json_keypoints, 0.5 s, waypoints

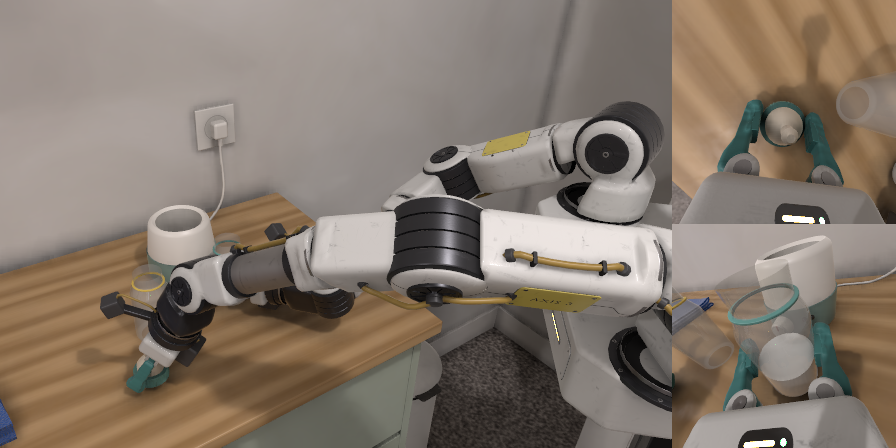R 646 -80 926, 95 -26 -16, -26 -97 0, 60. L 695 125 905, 50 -5 -87, -9 -100 0, 45. Camera 367 695 1531, 11 -84 -53, -99 -15 4
{"right": {"points": [531.1, -48.9, 944.2, 656.1, -41.0, 925.6, 635.0, -118.6, 925.4]}, "left": {"points": [636.0, 130.4, 1009.0, 692.6, 92.4, 905.0, 698.3, 157.5, 904.8]}}

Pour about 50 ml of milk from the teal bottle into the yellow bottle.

{"right": {"points": [529.0, -46.4, 987.0, 648.7, -16.1, 966.2, 644.4, -86.6, 959.9]}, "left": {"points": [617.0, 112.5, 1110.9, 674.1, 79.4, 1006.8, 678.9, 134.9, 1006.8]}}
